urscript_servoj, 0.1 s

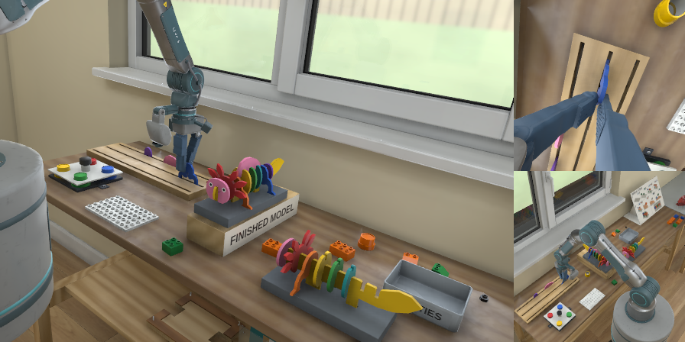R joints -12 52 95 0 32 -85, 599 124 58, 0 0 -100, -99 -12 0, 5. Torso joints 202. Base. Camera -80 -763 481, 70 62 -35, 69 -72 10
servoj([-0.2131, 0.9145, 1.6658, 0.0058, 0.5558, -1.4852])
rq_move(242)
set_torso([0.202])
set_base([0.000, 0.000, 0.0000])

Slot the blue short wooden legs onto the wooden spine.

servoj([-0.2123, 0.8538, 1.6808, 0.0052, 0.6003, -1.4864])
rq_move(255)
